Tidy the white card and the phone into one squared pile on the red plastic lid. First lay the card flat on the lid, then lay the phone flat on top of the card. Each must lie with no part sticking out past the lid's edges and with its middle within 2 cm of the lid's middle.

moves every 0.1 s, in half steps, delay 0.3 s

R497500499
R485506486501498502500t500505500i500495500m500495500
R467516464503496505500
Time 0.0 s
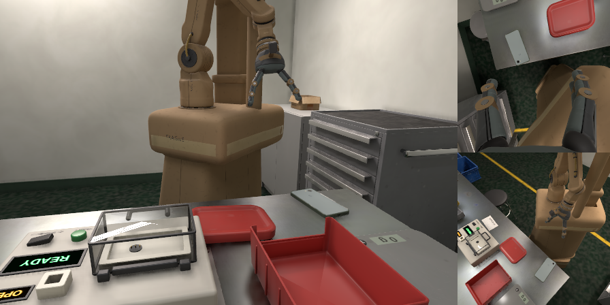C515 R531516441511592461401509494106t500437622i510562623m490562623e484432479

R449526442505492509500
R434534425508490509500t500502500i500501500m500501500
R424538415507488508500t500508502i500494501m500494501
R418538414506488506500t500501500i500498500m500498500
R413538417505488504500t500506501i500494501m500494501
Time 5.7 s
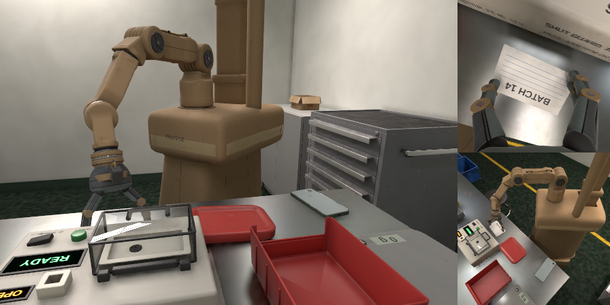C515 R446574379517594471418497443103t500440622i510558623m490559623e452483430

Rm500498501
hold
R498506501500502500500t500503501
R496506505500510500500m500497501
R493506511500520500500
R492506514501528502500
R492506514501532502500t500503501m500496501
R492506514504534502500
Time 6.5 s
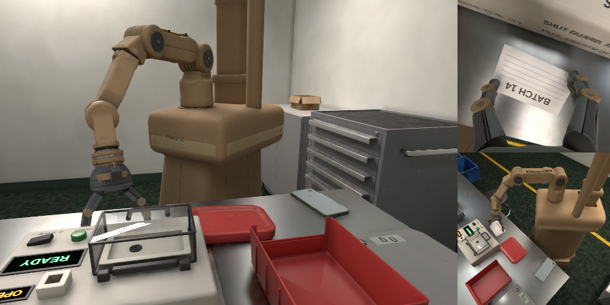C515 R446574380515594469414497450103t500441622i510558623m490559623e451482430

R494506513507534503500
R494506510508534502500t500504501
R493506509508534502500m500496501
R493506511508536502500
R493506511507536500500t500505501
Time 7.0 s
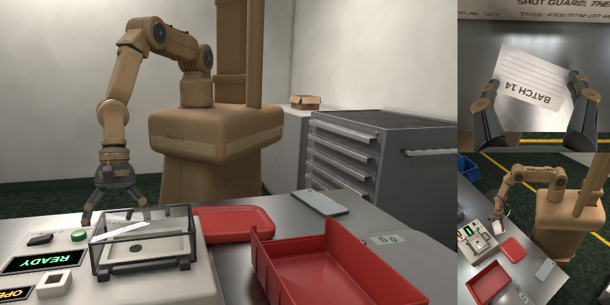C515 R444574384503596471402498482103t500441622i510558623m490558623e453478430

R492506510506534499500
R492506510506534499500
R494506510506536499500m500496502
R494506510504536500500t500504502
R492504510503536501500m500496502
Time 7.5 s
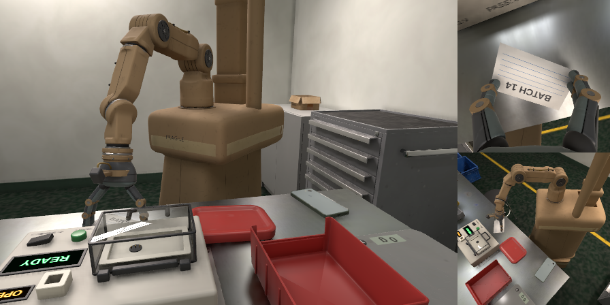C515 R442574387495597478401498514102t500441622i510558623m490558623e455477430

R492504510503536501500t500505502
R492506510503536501500
R492506510503536501500
R492506510501536502500m500498500
R492506510501536502500
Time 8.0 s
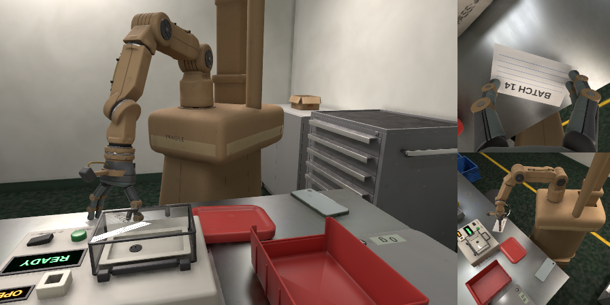C515 R441574389490598482410499543102t500441622i510558623m490556624e457476429

R493506509501536502500
R493506509501536502500m500499500
R492506514501536502500t500506501
R490506522503532501500
R487506536502522499500m500501500
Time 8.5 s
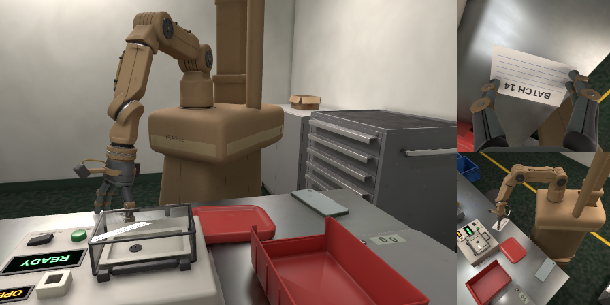C515 R439574392484598486431499572101t500441622i510558623m490556624e458476429

R485504549501510497500
R487504545502502496500
R490504534504500495500t500503501
R493502520
R496498509t500502501
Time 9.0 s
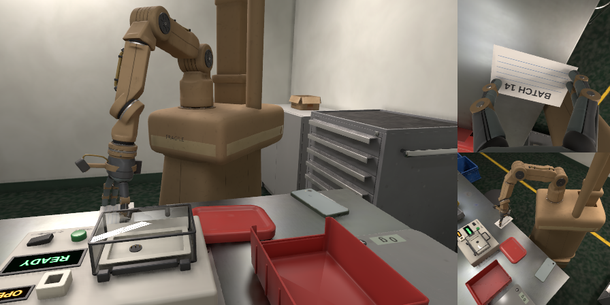C515 R437574402485598489441500581099t500444622i510558623m490557623e455472431

R498488504t500501501
R498480501t500499500
R498486501t500497499
Rt500497499m500501500
Rt500497499
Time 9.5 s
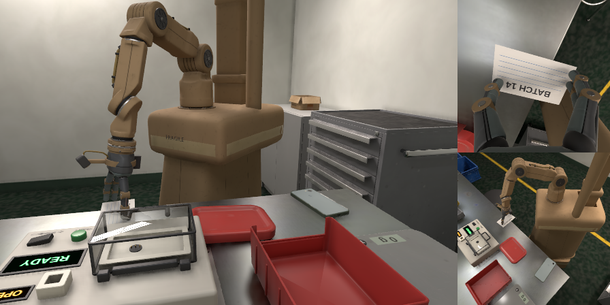C515 R436572403486598490441500581098t500445623i510558623m490557623e454469433

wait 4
R497498499
hold
hold
hold
R496500505502490499500t500504500i500495500m500495500
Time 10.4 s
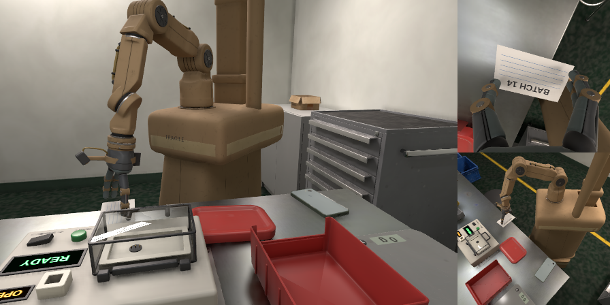C515 R436571403486598490441500581102t500442622i510558623m490558623e454469433

R495500508502480499500
R496498509503470498500t500503500i500498500m500498500
R494498510507462496500t500508501i500496501m500496501
R493498511508458493500t500499500i500500499m500499500
R493498511508456493500t500503502i500496501m500496501
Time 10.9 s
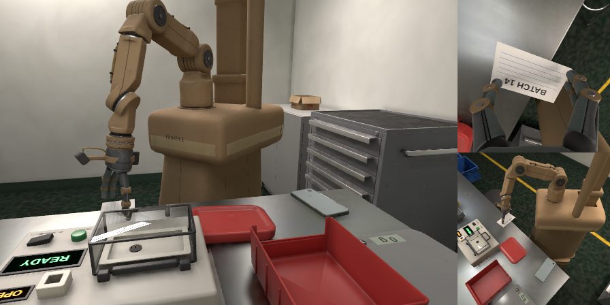C515 R436571405489599490427498569094t500445622i510554623m490554623e453468434

R492498514504454495500t500510502i500490501m500490501
R493498516501452495500t500499499i500501500m500501499
R494498513501452495500
R494498513502452496500
R492500514499452498500
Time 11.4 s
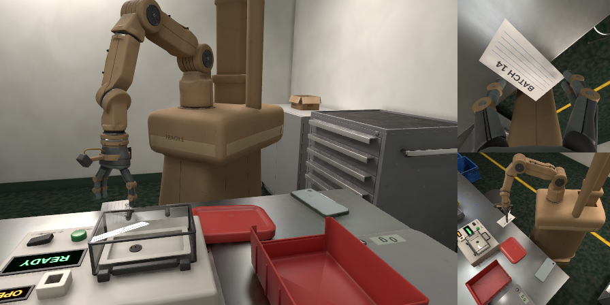C515 R434570409498600492405501532082t500451624i510548624m490548624e449468436

R493500516496454498500
R493502516496454498500
R494506513496454500500
R496518509497466502500
R497530507497478502500
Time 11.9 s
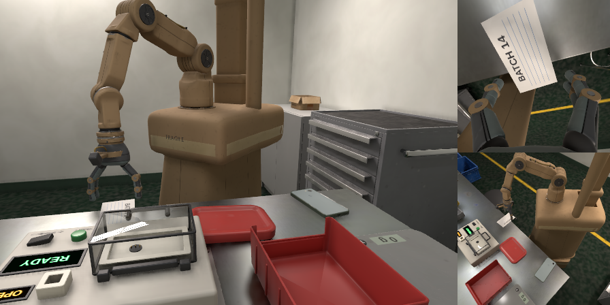C515 R433570412504599490400503491092t500446622i510552623m490553623e445467438

R496532505497488502500
R498526504
R498514501
hold
hold
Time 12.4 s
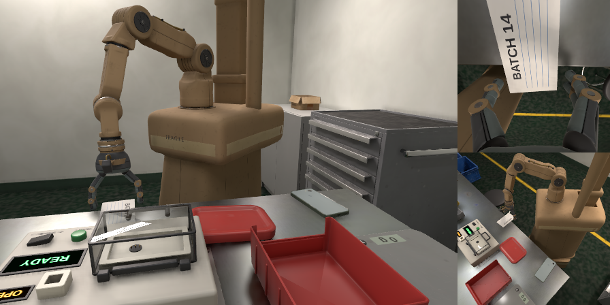C515 R432577414504599488404501473092t500446622i510553623m490553623e443472438

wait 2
Rt500506500i500495499m500494500
Rt500512500i500490499m500488500
Rt500512500i500489500m500487500
Rt500509500i500488500m500488500
Rt500505500i500494500m500494500
Rt500504500i500495500m500495500
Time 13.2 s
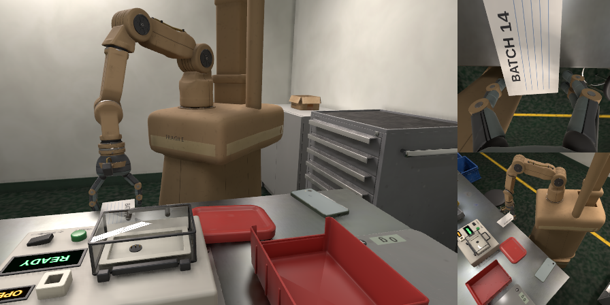C515 R432578413504599488404500473072t500457622i510543623m490542623e443473438

Ri500499500m500499500
Rt500497500i500497500m500497500
Rt500501501i500494500m500494500
hold
Rt500508500i500491500m500492500
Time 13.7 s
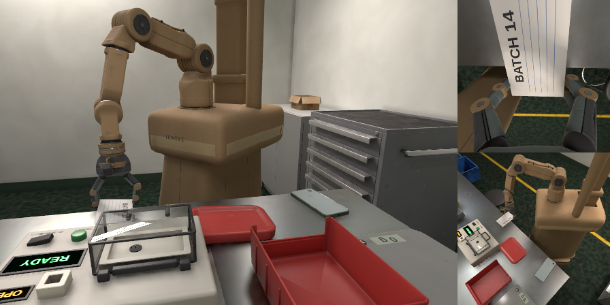C515 R432578413504599488404501473065t500458622i510538623m490537623e443473438

Rt500509500
hold
Rm500494500
Rt500507500i500496500m500495500
R498488501t500506500
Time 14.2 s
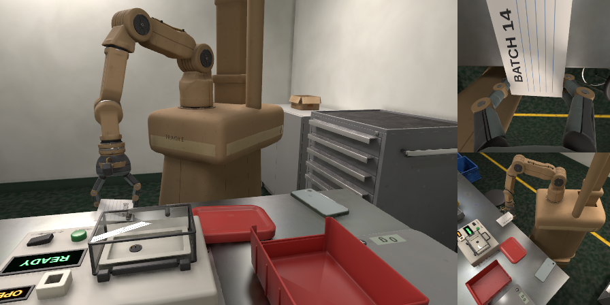C515 R432578413504599488404500473061t500458623i510533623m490533623e443473438

R498468501t500505500i500497500m500496500
R503448498500496500500
R510430494500492500500t500504500
R525432487501480502500
R543454479503466505500m500497500
R554476473502458508500
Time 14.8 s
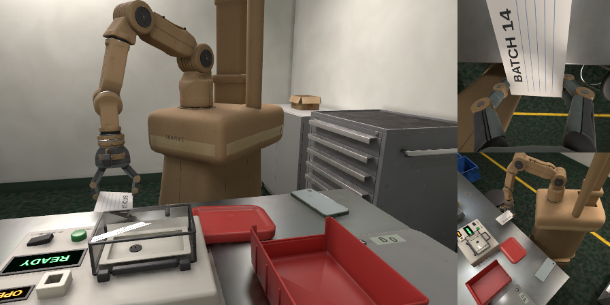C515 R434567413504599488405500470061t500458623i510533623m490533623e446463440

R557492471501454506500
R556498469501454506500
R557500471501456506500
R557500471501454506500
R557500471501454506500
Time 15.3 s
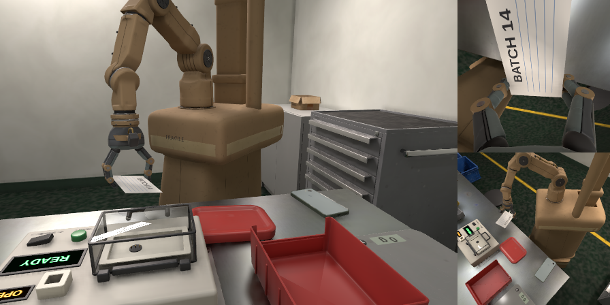C515 R448560405500600491424494436061t500457622i510533623m490533623e458458437

R557500471501456506500
R557500471501456506500
R557500471501454506500
R557500471501454506500
R557500471500456504500
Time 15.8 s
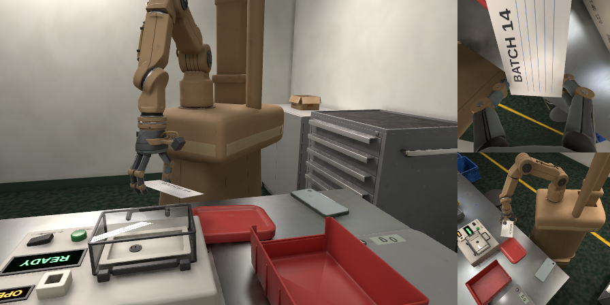C515 R464560397496600493459492409061t500457622i510533623m490533623e470460433

R555500472500456504500
R557502471501456506500
R559504470501458506500
R554508473500468504500
R547512477498480501500
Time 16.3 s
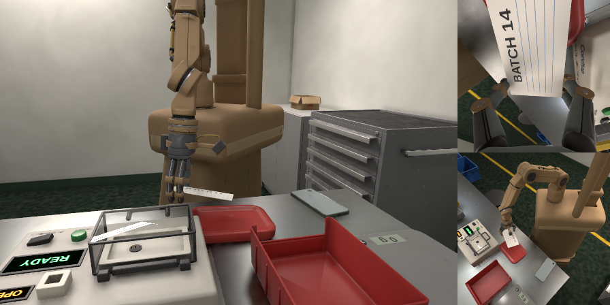C515 R479560390493599492497492400061t500457622i510533623m490533623e481465430

R530512484499490498500
R512506493
hold
hold
hold
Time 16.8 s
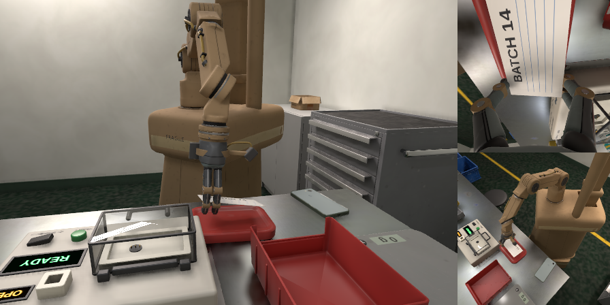C515 R492563383491599491519493402061t500457622i510533623m490533623e487472429

hold
R497508499500498500500
R499516498500496500500
R499520498
R499520498501498497500
R500518500
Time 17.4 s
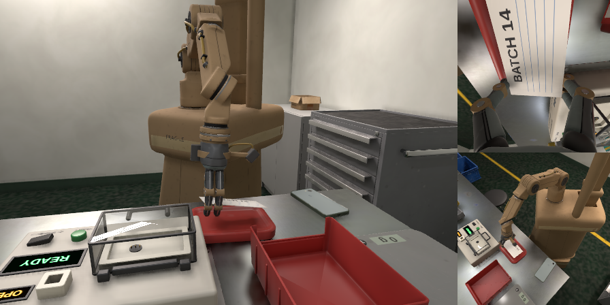C515 R492565383492599491520493402061t500457622i510533623m490533623e487474428

R500512500
hold
hold
hold
Rt500502500i500499500m500498500
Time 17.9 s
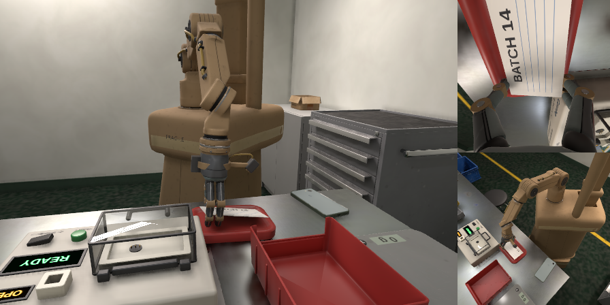C515 R492569383493599491521493403061t500457622i510533623m490533623e487477427

R499498498t500499500i500499500m500499500
R500498496i500501500m500501500
Rt500499500i500502500m500502500
R498498497t500498500i500503500m500503500
Rt500497500i500504500m500504500
R499500498t500492500i500512500m500512500
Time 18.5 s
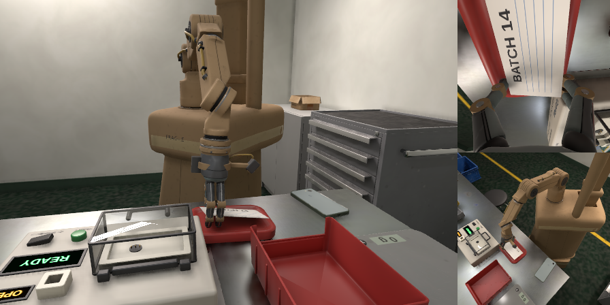C515 R492568382493599491521493403064t500455622i510533623m490534623e487478427

Ri500513500m500513500
Rt500497500
Rt500501500
Rm500502500
hold
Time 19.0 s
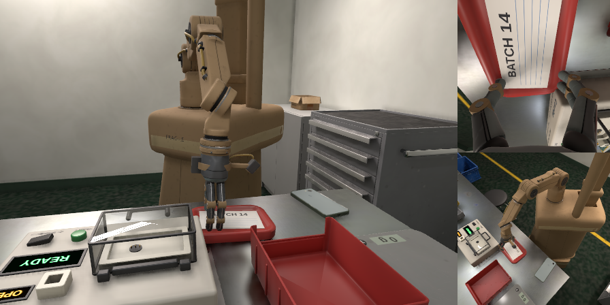C515 R492568382493599491521493403083t500448622i510546623m490546623e487478427

hold
R501478502t500498500i500502500m500502500
R507456503499504498500t500496500i500504500m500504500
R528454516497518495500t500497500
R552464529496530489500m500502500
R569480538495540484500
R579496543494546482500
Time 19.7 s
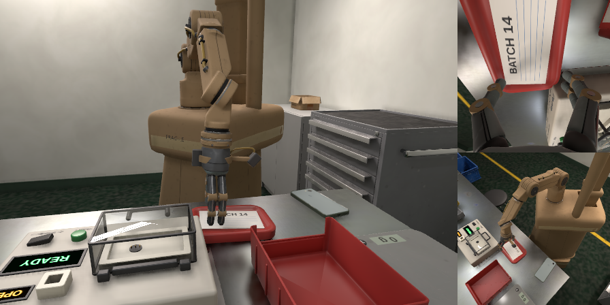C515 R494562382494599490518492402088t500448623i510550623m490551623e488471429

R582502544493546481500
R582504544492546479500
R580504545492548479500
R580504545493548481500
R582504544495546480500
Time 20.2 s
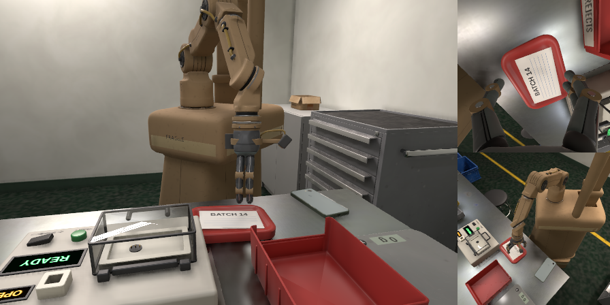C515 R518559394505598483472485405090t500447622i510551623m490552623e498464436

R582504544494546478500
R582504544492548479500
R582504544493546481500
R578510542493544481500
R569518538494540482500
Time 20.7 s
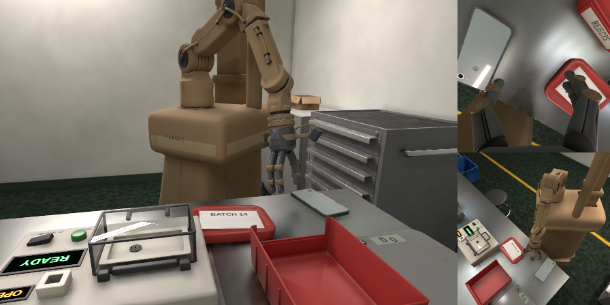C515 R538560405511596473434487426090t500447622i510551623m490552623e511463445

R544528527497526488500
R520536514498512492500
R505524504500506496500
R498508501
R497500499
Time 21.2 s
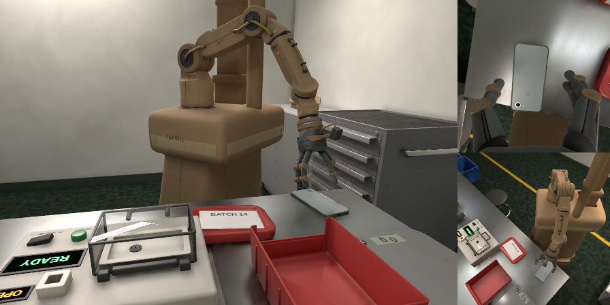C515 R556565414513592464412494452090t500447622i510551623m490552623e521471453

hold
hold
hold
hold
hold
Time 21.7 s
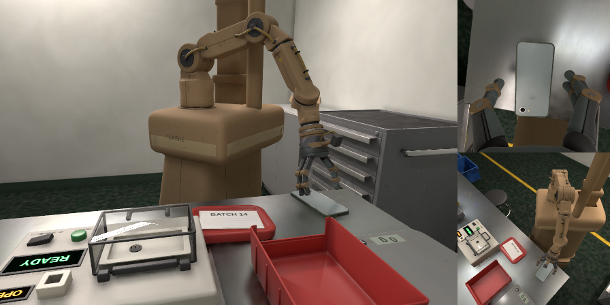C515 R557567414514592464411495454090t500447622i510551623m490552623e521472453

hold
hold
R493518500
R493538500500498500500
R495536499
R496526500
R496514500
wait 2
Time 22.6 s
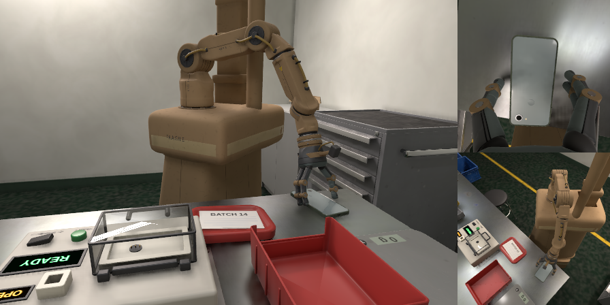C515 R556574414514592464412495453090t500447622i510551623m490552623e522478451

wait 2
Rt500507500i500494500m500495500
Rt500512500i500489500m500489500
Rt500513500i500488500m500488500
Ri500489500m500488500
Rt500509500i500495500m500494500
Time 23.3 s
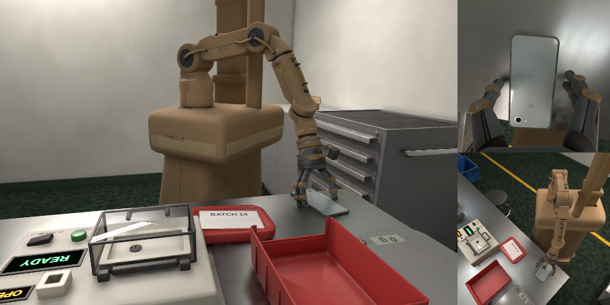C515 R556574414515592464412496453088t500447622i510549623m490551623e522478451

Rt500508500i500496500m500494500
Rt500508500m500494500
Rt500496501
Rt500501501m500497501
Rt500505501i500495500m500495501
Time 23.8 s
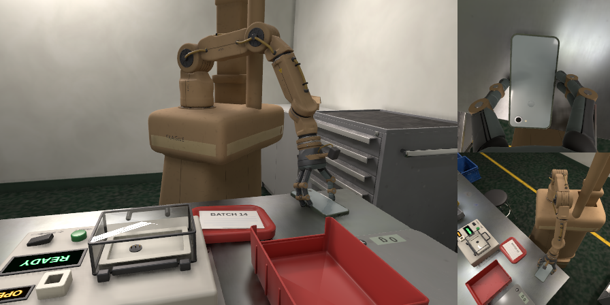C515 R556574414514592464412495453069t500457622i510538623m490542623e522478451

Rt500511500i500491499m500492500
Rt500513500i500491499m500491500
Rt500514499i500490499m500489499
Rt500514499i500490499m500489499
Rt500514499
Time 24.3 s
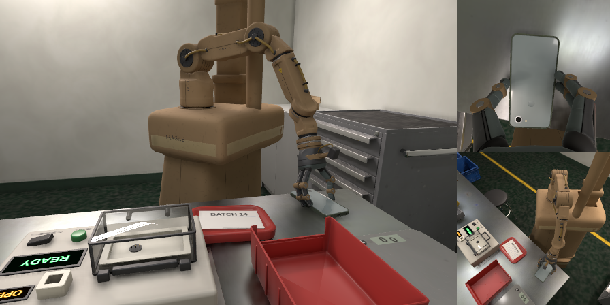C515 R556574414514592464412495453064t500458622i510535623m490538623e522478451

R497504499
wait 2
R497488499
R495472499501498502500
R484454493505492504500
R472446489509482507500
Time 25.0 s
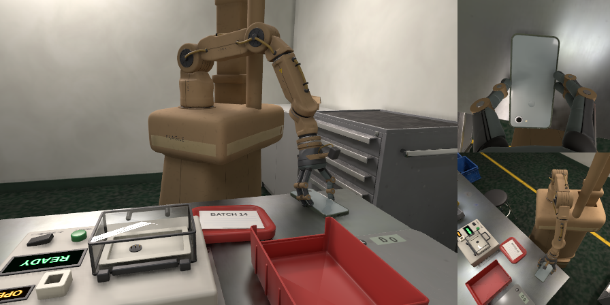C515 R556573414514592464412495453064t500458622i510535623m490538623e522477451

R461458481510470508500
R452476475510462508500
R449490472510460506500
R446496472511460503500
R446498472510458501500
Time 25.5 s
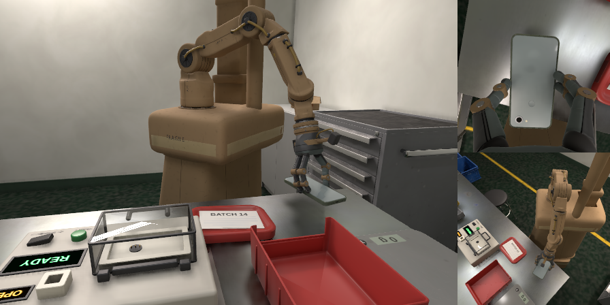C515 R550563411514595472422494438064t500458622i510535623m490538623e515467447

R448498471509456499500
R446498472507458496500
R446498472506458494500
R447500473504456495500
R447500473501456495500
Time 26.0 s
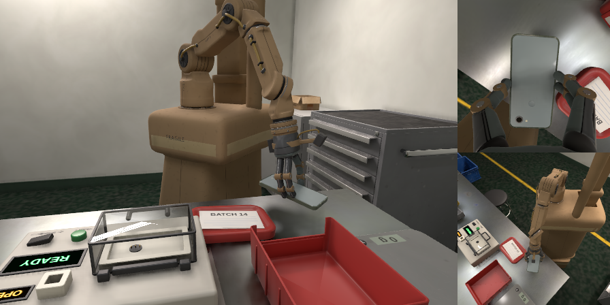C515 R536563403521597488452500413064t500458622i510535623m490538623e503467437

R446498472499458494500
R444500473497458495500
R447500473496458493500
R447500473494460494500
R447504473490462494500
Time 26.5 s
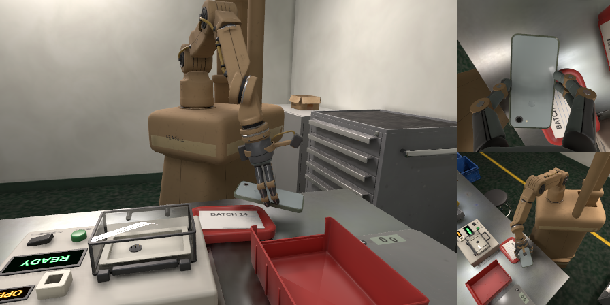C515 R522563395530595501490504401064t500459622i510535623m490538623e491471430

R447506473490466494500
R453508477492478498500
R464510482496490500500
R479506492498496501500
R492502498
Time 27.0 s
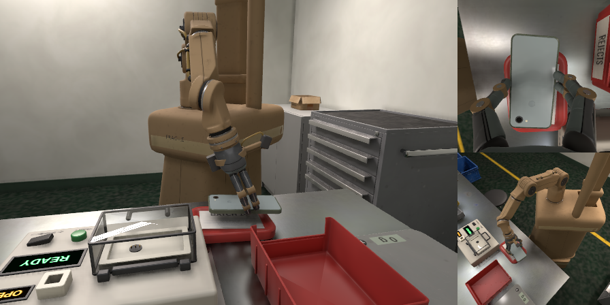C515 R507564388534594506525497403064t500459622i510535623m490538623e482478426

hold
hold
hold
hold
hold
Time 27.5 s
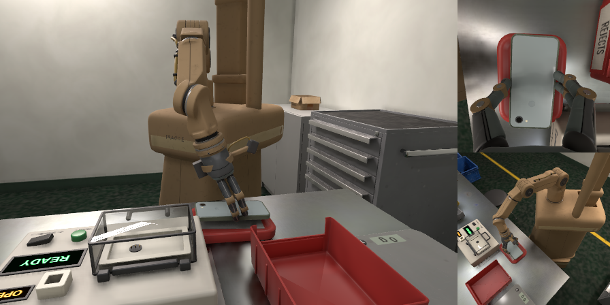C515 R504565386533594506528496404064t500459622i510535623m490538623e480481426

R501498502
hold
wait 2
R501508502
R501516502
R501516502
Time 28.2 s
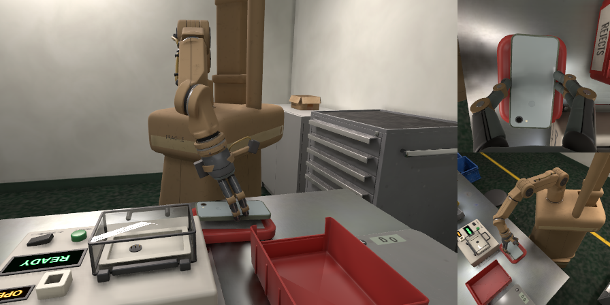C515 R504566386533594506528496404064t500459622i510535623m490538623e481480426

R498510501
R498504501
hold
hold
R498500501t500510500i500492500m500492500
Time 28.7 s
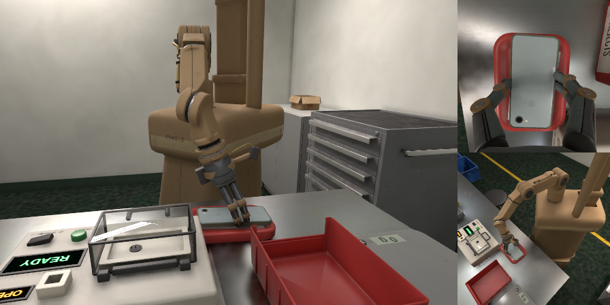C515 R505569386533594506528496404064t500458622i510535623m490538623e481483425

Rt500503500i500497500m500497500
Rt500499500i500501500m500501500
R498498501t500499500i500502500m500501500
Rt500498500i500503500m500502500
Rt500498500i500504500m500502500
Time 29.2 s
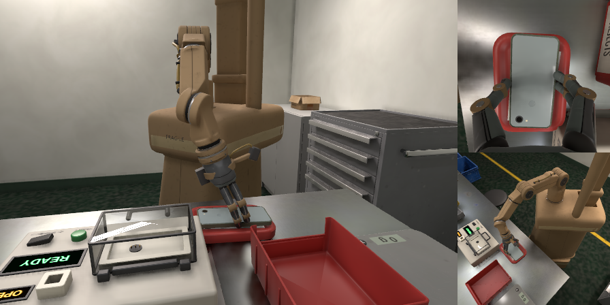C515 R505569386533594506528496404067t500457622i510536623m490540623e481483425

Rt500495500i500508500m500505500
Rt500491500i500513500m500510500
Rt500491500i500513500m500511500
Rt500494500m500508500
Rt500498500
hold
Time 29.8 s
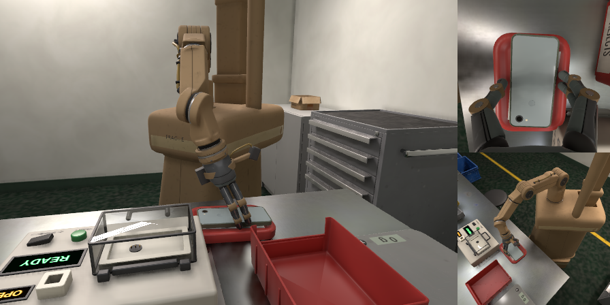C515 R505569386533594506528496404084t500449622i510547623m490548623e481483425

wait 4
R498498501
hold
R498496501
R498496501
R498492501
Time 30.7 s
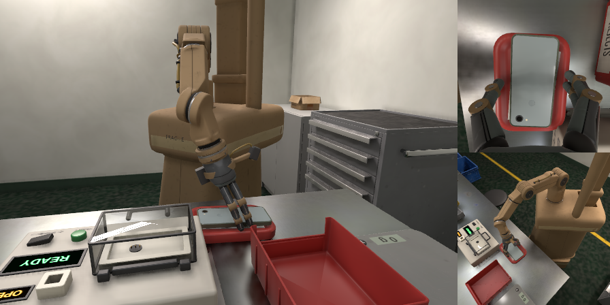C515 R505569386533594506528496404090t500447622i510552623m490552623e481483425

R498474501
R498456504
R492434521
R485420541
R477432567
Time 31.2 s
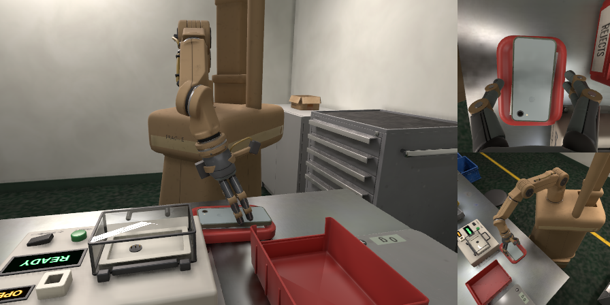C515 R505563386533594506528496404090t500447622i510552623m490552623e481478426

R474450585
R477466579
R481478558
R489488532
hold
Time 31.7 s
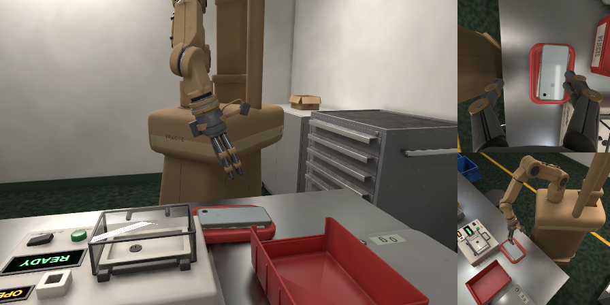C515 R499546405534594504528494404090t500447622i510552623m490552623e478454437

hold
hold
hold
hold
hold
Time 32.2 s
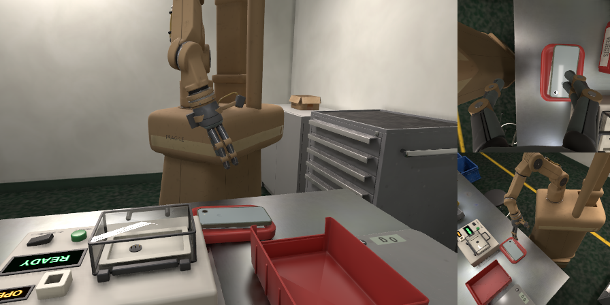C515 R498545408533594506528496404090t500447622i510552623m490552623e477451439

hold
hold
hold
hold
hold
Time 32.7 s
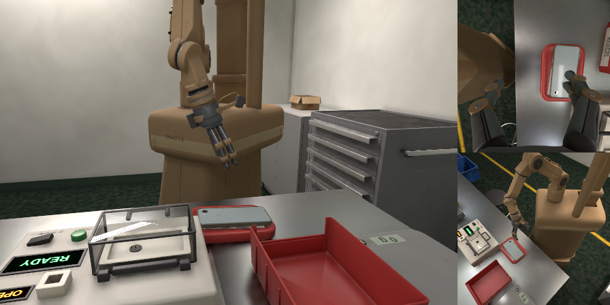C515 R498545408533594506528496404090t500447622i510552623m490552623e477451439

hold
